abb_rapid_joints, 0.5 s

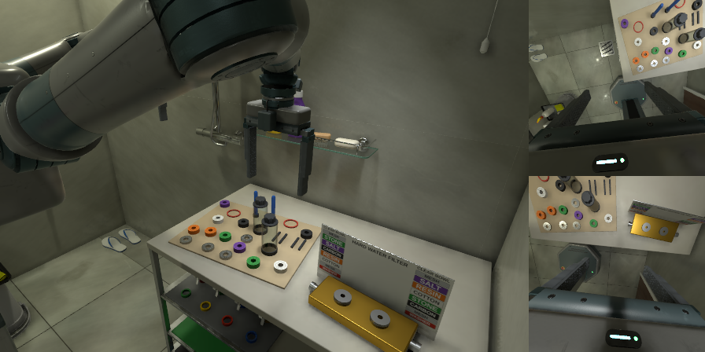R joints -5 114 7 122 111 -79 33, 410 -485 397, 1 1 -100, 0 -100 -1, 128. L joints 105 31 -81 116 -71 99 -93, 485 97 448, 1 1 -100, 0 -100 -1, 128. Torso joints 821. Base. Camera -82 -838 678, 72 56 -41, 62 -79 1
T_ROB_R: MoveAbsJ [-4.7,113.7,7.3,122.3,111.3,-79.1,32.9], vmax, fine, tool0;
T_ROB_R: g_MoveTo 128.0;
T_ROB_L: MoveAbsJ [104.8,31.4,-80.9,115.6,-71.2,99.3,-93.3], vmax, fine, tool0;
T_ROB_L: g_MoveTo 128.0;
Set_torso [821.1];
Set_base [0.0,0.0,0.0];

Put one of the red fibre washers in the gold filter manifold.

T_ROB_R: MoveAbsJ [-2.1,112.5,5.6,122.6,110.8,-80.4,32.4], vmax, fine, tool0;
T_ROB_L: MoveAbsJ [105.4,30.7,-80.8,116.3,-70.7,99.2,-91.8], vmax, fine, tool0;
Set_base [26.5,31.1,3.4];
